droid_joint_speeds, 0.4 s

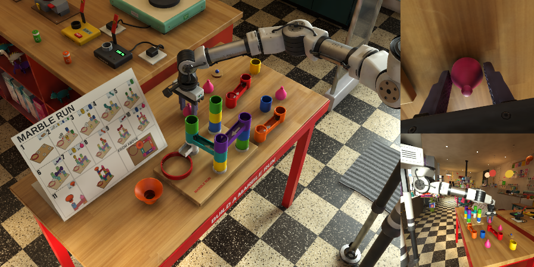R joints 31 81 -104 61 -91 73 -45, 874 -4 24, 0 0 -100, 97 -23 0, 45. Torso joints 674. Base. Camera 317 968 1145, 31 -59 -74, -89 -46 0

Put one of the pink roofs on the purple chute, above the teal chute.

[0.01, 0.03, 0.01, 0.03, 0.01, 0.02, 0.01, 0.99, 0.000, 0.000, 0.000, 0.000]
